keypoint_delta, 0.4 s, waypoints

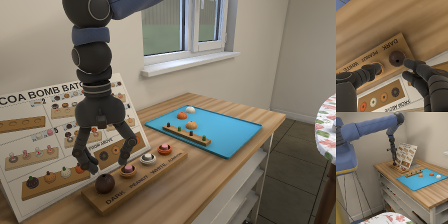R -159 315 455, 0 100 1, -97 0 -26, 49, tips 0 -36 177, 15 34 178, -15 35 178. Base. Camera 415, -1 37 93, 100 1 0

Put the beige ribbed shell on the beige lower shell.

R612469611505501495494500504t500500500i500500500m500500500 B500500500
